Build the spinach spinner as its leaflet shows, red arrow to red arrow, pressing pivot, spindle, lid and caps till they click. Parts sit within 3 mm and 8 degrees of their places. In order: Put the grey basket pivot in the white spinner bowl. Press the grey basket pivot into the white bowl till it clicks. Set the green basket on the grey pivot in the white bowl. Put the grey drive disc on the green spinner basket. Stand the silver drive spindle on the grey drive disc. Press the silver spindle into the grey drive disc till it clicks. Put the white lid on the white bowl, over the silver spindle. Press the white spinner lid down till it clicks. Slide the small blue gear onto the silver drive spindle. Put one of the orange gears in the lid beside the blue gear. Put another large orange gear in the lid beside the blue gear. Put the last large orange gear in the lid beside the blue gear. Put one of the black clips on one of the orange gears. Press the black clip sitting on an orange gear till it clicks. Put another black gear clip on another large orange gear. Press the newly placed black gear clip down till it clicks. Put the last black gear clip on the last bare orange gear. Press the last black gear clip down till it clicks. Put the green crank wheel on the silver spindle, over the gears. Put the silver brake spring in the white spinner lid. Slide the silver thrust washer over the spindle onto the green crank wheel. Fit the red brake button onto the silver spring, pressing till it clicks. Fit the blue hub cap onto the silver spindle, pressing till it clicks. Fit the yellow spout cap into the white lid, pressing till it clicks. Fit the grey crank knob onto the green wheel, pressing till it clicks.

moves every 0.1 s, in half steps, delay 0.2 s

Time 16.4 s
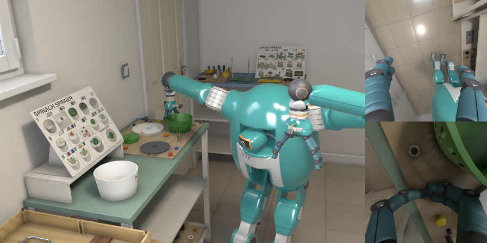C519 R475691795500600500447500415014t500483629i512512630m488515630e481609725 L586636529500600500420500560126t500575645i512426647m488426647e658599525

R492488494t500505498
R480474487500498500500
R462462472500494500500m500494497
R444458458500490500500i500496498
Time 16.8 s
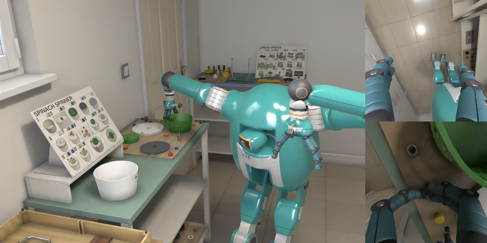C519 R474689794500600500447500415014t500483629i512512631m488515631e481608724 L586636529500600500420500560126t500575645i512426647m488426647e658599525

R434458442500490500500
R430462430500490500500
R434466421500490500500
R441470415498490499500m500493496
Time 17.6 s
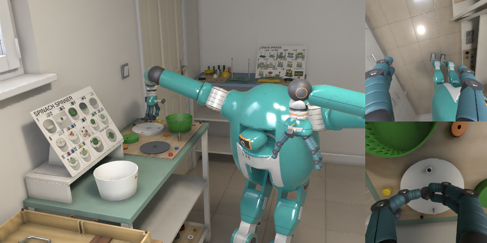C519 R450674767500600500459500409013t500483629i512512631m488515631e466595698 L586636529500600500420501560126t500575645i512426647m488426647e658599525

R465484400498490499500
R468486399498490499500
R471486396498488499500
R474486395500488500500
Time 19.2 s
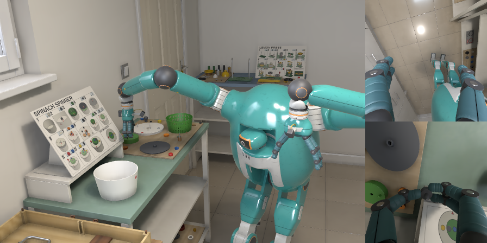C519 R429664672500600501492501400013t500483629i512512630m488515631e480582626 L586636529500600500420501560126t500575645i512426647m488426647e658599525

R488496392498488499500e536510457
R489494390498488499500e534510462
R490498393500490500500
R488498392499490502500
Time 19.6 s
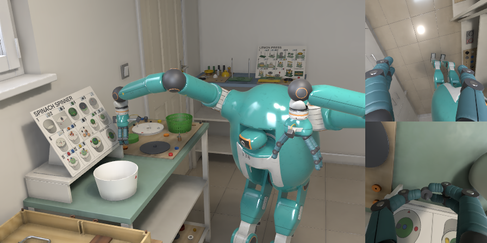C519 R427663648500600500500500400013t500483629i512512630m488515631e488583615 L586636529500600500420500560126t500575645i512426647m488426647e658599525

R489496390497490501500t500505499m500492495
R489498390498488499500
R486500391498488499500
R486502393497490501500e506520487
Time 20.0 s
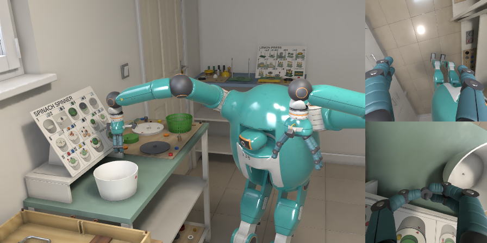C519 R426662627500600500507500400013t500483629i512512630m488515631e495588607 L586636529500600500420500560126t500575645i512426647m488426647e658599525

R486506398499490502500e500524489
R485510404500490500500e490532493
R487516420498492499500e486530498
R488514442497494501500
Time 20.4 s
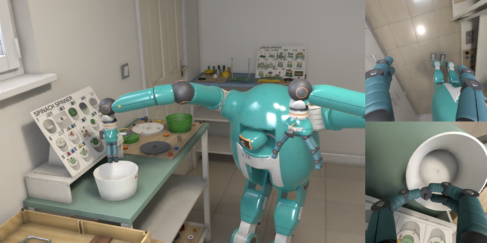C519 R423663604500600500515500401014t500483630i512512630m488514631e496593604 L586636529500600500420500560126t500575645i512426647m488426647e658599525

R493510471
hold
hold
hold
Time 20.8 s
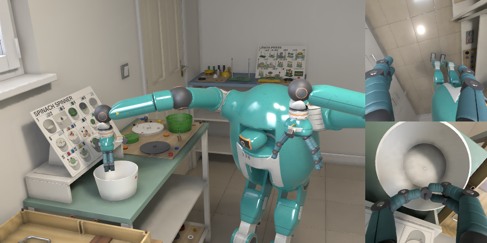C519 R421666591500600500520500402014t500483630i512512630m488514631e493599603 L586636529500600500420500560126t500575645i512426647m488426647e658599525

R517504505497500501500
R533510510497500503500
R533528510497498503500
R520546509e522526479
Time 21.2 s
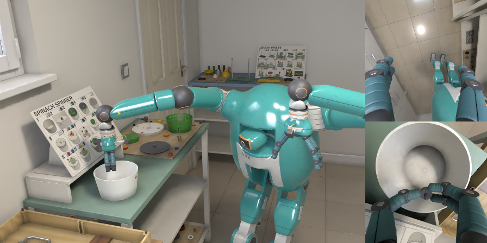C519 R423667592500600498520498402014t500483630i512512630m488514631e495598603 L586636529500600500420500560126t500575645i512426647m488426647e658599525

R507560505499500502500e508542482
R502562501
R500550500
R500542500e496534494
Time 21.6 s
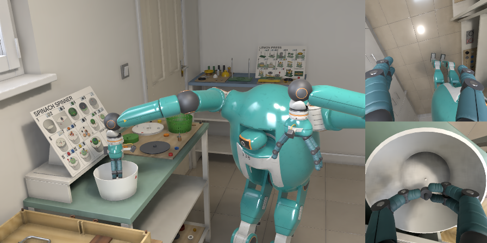C519 R427677593498600497520497402014t500483630i512512630m488514631e500602598 L586636529500600500420500560126t500575645i512426647m488426647e658599525

R500524500
R500508500
hold
hold
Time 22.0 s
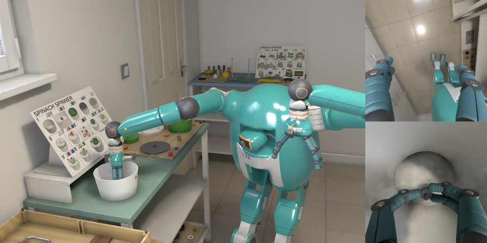C519 R427684593498600497520497402014t500483630i512512630m488514631e500608597 L586636529500600500420500560126t500575645i512426647m488426647e658599525

R500510500
R500518500
R501520498
R500514500
R500512500i500497499
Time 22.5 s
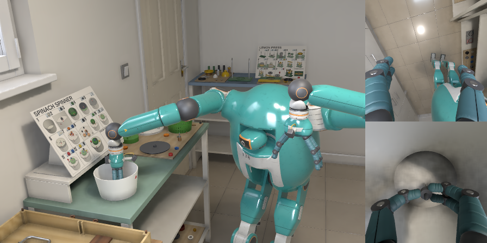C519 R427686593498600497520497402014t500483630i512512630m488514631e500609597 L586636529500600500420500560126t500575645i512426647m488426647e658599525

R500512500
hold
R500502500
hold
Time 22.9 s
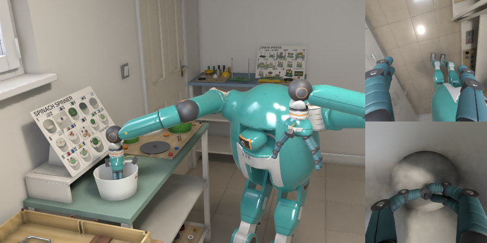C519 R427689593498600497520497402014t500483630i512512630m488514631e499611597 L586636529500600500420500560126t500575645i512426647m488426647e658599525

hold
R500506500
R501512498502500501500e504518495
R501510498e505522493
R500506500e502518496
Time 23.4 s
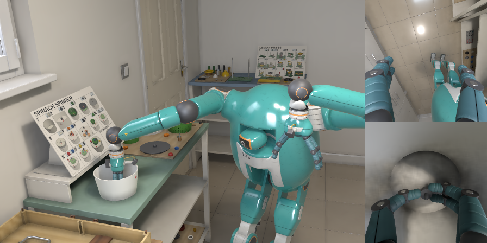C519 R427691593498600497520497402014t500483630i512512630m488514631e499611597 L586636529500600500420500560126t500575645i512426647m488426647e658599525

Re501510498
hold
hold
hold
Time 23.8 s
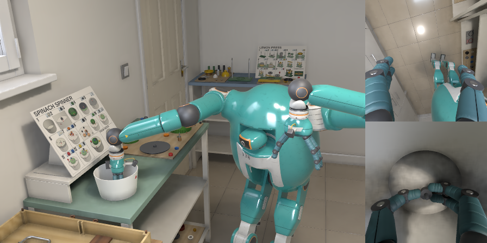C519 R427691593498600497520498402013t500483630i512511630m488514630e500614596 L586636529500600500420500560126t500575645i512426647m488426647e658599525

R502504501t500508497i500496498m500491495
R502506501t500513493i500491495m500487492
R502512501t500517490i500488493m500484489
R503518499m500483489
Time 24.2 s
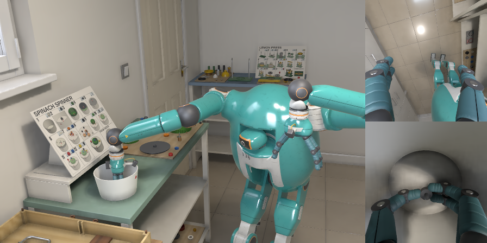C519 R427692593497600497520498402013t500483629i512511630m488514630e500615596 L586636529500600500420500560126t500575645i512426647m488426647e658599525

R501518498t500516492i500487493m500482489
R501524498
R503524499
R503522499t500517491i500487493m500484493
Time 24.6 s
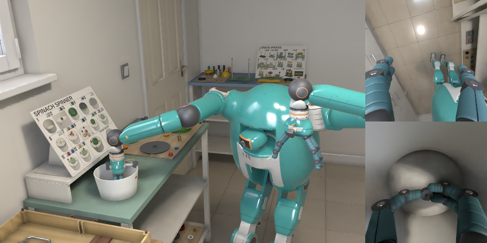C519 R427693593497600497520498402011t500484628i512511630m488514630e500615596 L587636529500600500420500560126t500575645i512426647m488426647e658599525

R503512499
R503502499
R503494499
R503490499
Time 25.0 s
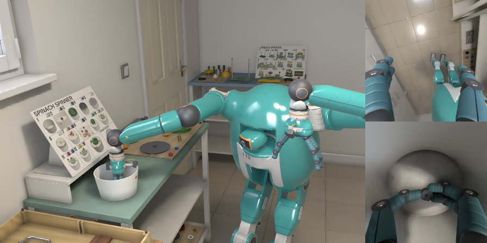C519 R427693593497600497520498402011t500484628i512511630m488514630e500615596 L586636529500600500420500560126t500575645i512426647m488426647e658599525

R501490498t500515491i500486490m500483489
hold
hold
hold
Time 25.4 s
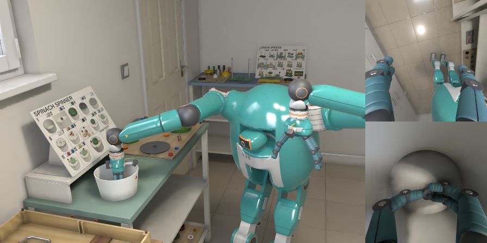C519 R427691592498600497520498402010t500486627i512511631m488515632e500614596 L586636529500600500420500560126t500575645i512426647m488426647e658599525

Rt500514493i500485490
hold
R500504500
R500510500
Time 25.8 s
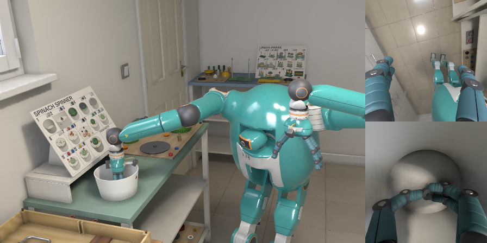C519 R427691593498600497520498402010t500486627i512511631m488515632e500614596 L586636529500600500420500560126t500575645i512426647m488426647e658599525

R500510500t500507497i500492495m500490495
R500506500t500500499i500499500m500499500
Rt500499499i500501500m500501500
Rt500498499i500503500m500503500
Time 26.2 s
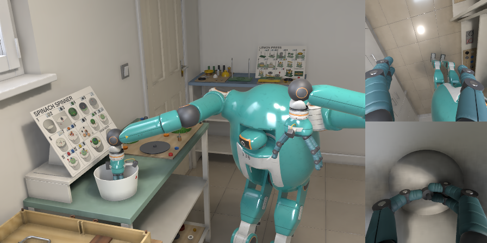C519 R427692593498600497520498402011t500486628i512511631m488515632e500615596 L586636529500600500420500560126t500575645i512426647m488426647e658599525

Rt500498500i500504500m500504500
Rt500498500i500504500
hold
Ri500502500m500502500
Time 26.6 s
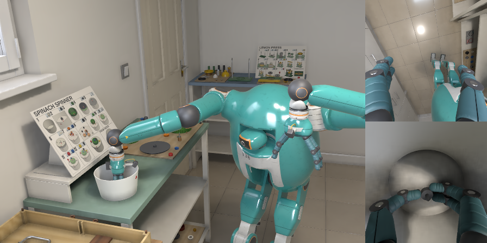C519 R427692593498600497520498402017t500482628i512514631m488518632e500615596 L586636529500600500420500560126t500575645i512426647m488426647e658599525

Rt500501500m500501500
hold
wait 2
R500494500
R500486500
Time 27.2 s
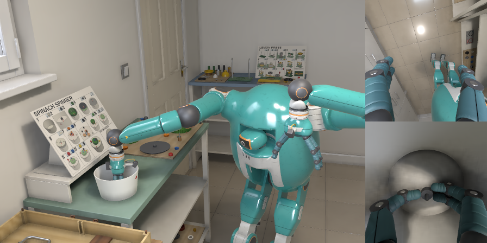C519 R427692593498600497520498402019t500482628i512517631m488520632e500615596 L586636529500600500420500560126t500575645i512426647m488426647e658599525

R500480500
R500476500t500503502i500496500m500494499
R501474498496500498500t500504502i500495500
R501474494495500498500i500495500m500494499
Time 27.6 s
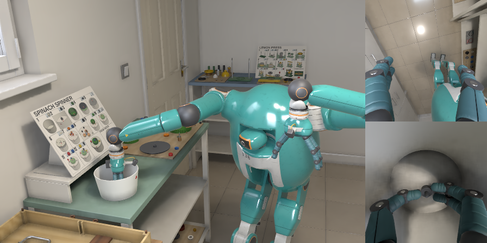C519 R427690593498600497520498402019t500482628i512517631m488520632e500614596 L586636529500600500420500560126t500575645i512426647m488426647e658599525

R501482483496500498500t500503500m500494499
R502492477t500499499i500499499m500499499
R503498484t500504497i500495498m500496498
Rt500500499i500499500m500499500
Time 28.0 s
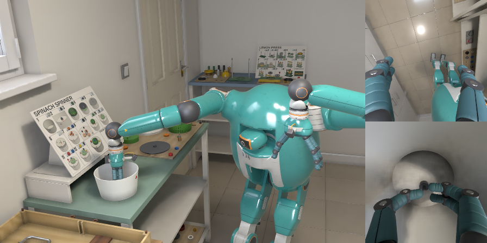C519 R427685591499600495520495402009t500486630i512512631m488513631e500611596 L586636529500600500420500560126t500575645i512426647m488426647e658599525

Rt500504499i500496499m500496499
Rt500501502i500501501m500500501
R500502500t500502500i500499500m500499500
R500508500t500499501i500502501m500501501
R499514502
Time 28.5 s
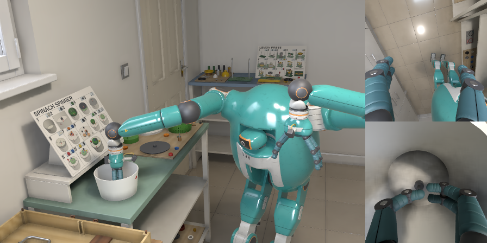C519 R428684589499600495520495402003t500489628i512508630m488510630e501611596 L586636529500600500420500560126t500575645i512426647m488426647e658599525

R499516502t500499501
R500516500
R500520500
R500526500
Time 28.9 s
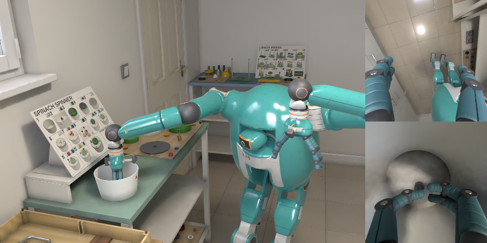C519 R428687589499600495520495402004t500489628i512510631m488510630e500612596 L586636529500600500420500560126t500575645i512426647m488426647e658599525

R500530500t500497504
R502532496498500499500t500496506
R502530495
R502526495t500494509
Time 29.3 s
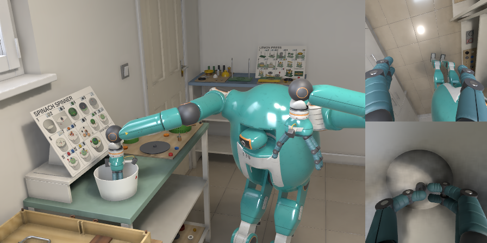C519 R427688590498600495520496402002t500492624i512510631m488510630e500613596 L587636529500600500420500560126t500575645i512426647m488426647e658599525

R502510495t500492510
R502490495t500491511
R502474496t500491511
R500466500
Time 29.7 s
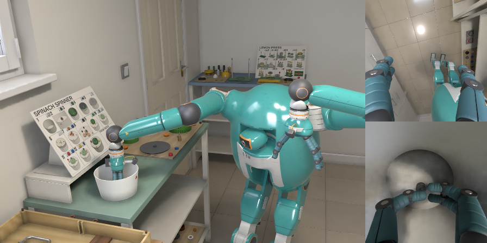C519 R427688590497600495520495402001t500492624i512510631m488510630e501613596 L587636529500600500420500560126t500575645i512426647m488426647e658599525

R500472500t500499501
Rt500504496
Rt500505494
hold
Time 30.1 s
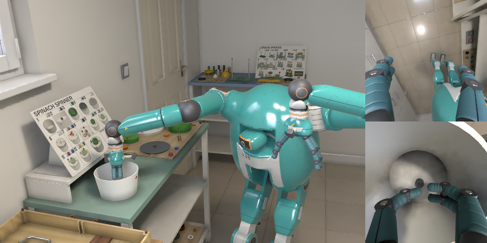C519 R428682589498600494520495402010t500483635i512510631m488510630e501610596 L586636529500600500420500560126t500575645i512426647m488426647e658599525

hold
hold
R502476501
R501450503t500496500i500505500m500505500e502466505
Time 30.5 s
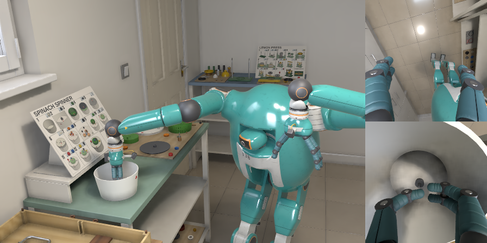C519 R428682589498600494520495402005t500488630i512510631m488510630e501610596 L586636529500600500420500560126t500575645i512426647m488426647e658599525

R502430505t500487501i500513500m500513500
R506426516t500480501i500519500m500519500
R517438547t500480506i500525511m500525511
R526458579501500498500t500478514i500523515m500523515
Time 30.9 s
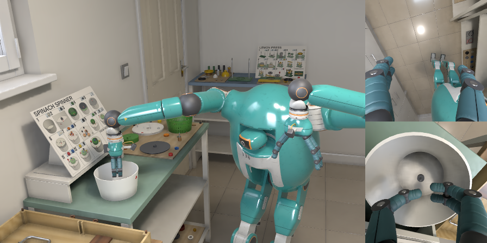C519 R428670590498600494520495402021t500480630i512518631m488518630e502604597 L586636529500600500420500560126t500575645i512426647m488426647e658599525

R534474598t500472514i500528513m500528513
R536482601503500499500t500478508i500520506e520466504
R536488603i500513501m500513501e512468507
R536490603503500499500m500506500e504470511
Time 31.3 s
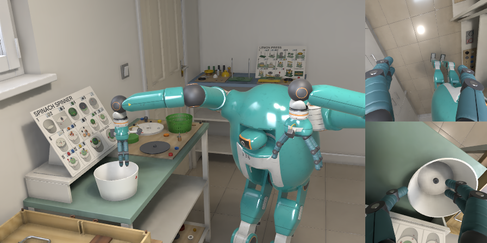C519 R433662605498600494520494402075t500454643i512546645m488546645e506595597 L586636529500600500420500560126t500575645i512426647m488426647e658599525

R536494603503500497500t500497500m500503500e496472514
R536492603i500501500
R536496603503500499500t500499500
R536498601
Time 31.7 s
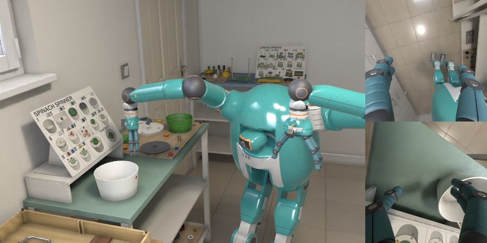C519 R441659630499600495520495402102t500440645i512558646m488559646e507588600 L586636529500600500420500560126t500575645i512426647m488426647e658599525

R536496601503500499500
R536496603505500498500e471474531
R536498603e464470541
R536498603
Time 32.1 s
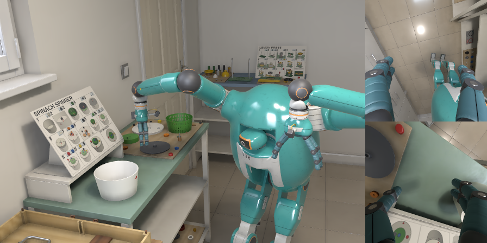C519 R449658652499600495520496402102t500440645i512559646m488559646e503583605 L586636529500600500420500560126t500575645i512426647m488426647e658599525

R536498603503500499500
R536500601
R536500601503500499500
R536502603e453478571
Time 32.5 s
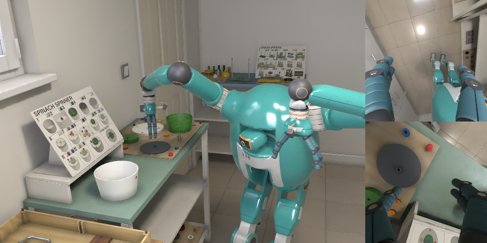C519 R456658672499600496520497402102t500440645i512559646m488559646e494577615 L586636529500600500420500560126t500575645i512426647m488426647e658599525

R536506603503500497500e454480580
R536508601
R536508601
R536508601
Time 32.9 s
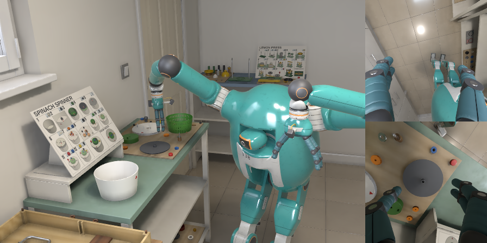C519 R464658697499600497521497402102t500440645i512559646m488559646e484572631 L586636529500600500420500560126t500575645i512426647m488426647e658599525

R535506600503500499500
R536508603
R534508602503500499500
R535510600
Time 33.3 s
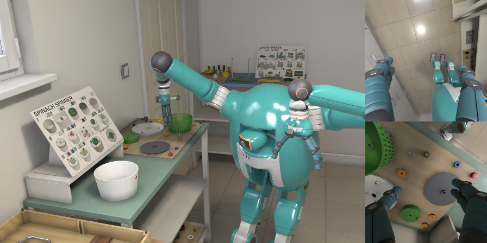C519 R471660717499600498521498402102t500440645i512559646m488559646e475571651 L586636529500600500420500560126t500575645i512426647m488426647e658599525

R536510601503500499500
R535512600
R534514596e486544588
R531516588e489548580
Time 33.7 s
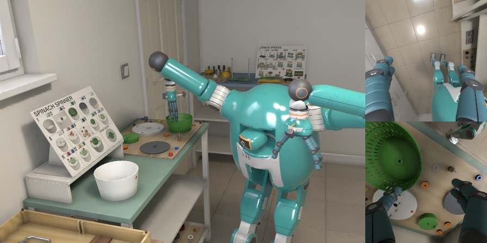C519 R480662743500600499521499402102t500440645i512559646m488559646e471574673 L586636529500600500420500560126t500575645i512426647m488426647e658599525

R525518572503500499500
R518516554
R511510529
hold
